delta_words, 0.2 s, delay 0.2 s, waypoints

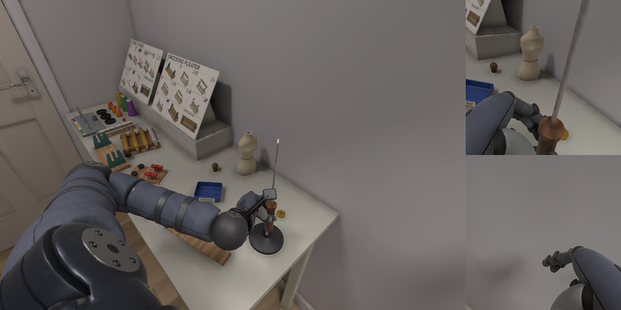R 481 308 154, 0 100 0, 71 0 71, 96, tips 15 -12 123, 24 105 124, 6 106 125, -10 40 66, -21 39 59. L 102 513 412, 67 71 22, 31 0 -95, 18, tips 15 -29 124, 24 -62 125, 6 -63 126, -10 -43 56, -22 -42 51. Base. Head 45 37. Camera 1438, 0 60 80, 100 0 0

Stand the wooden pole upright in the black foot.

R near 1t500500500i500500500m499500500r500500500l500500500 L left 1 down 11 away 1 tipaway 2 tipleft 1 close 15t501487496i499505499m500506498r500501500l500500500 B500500500
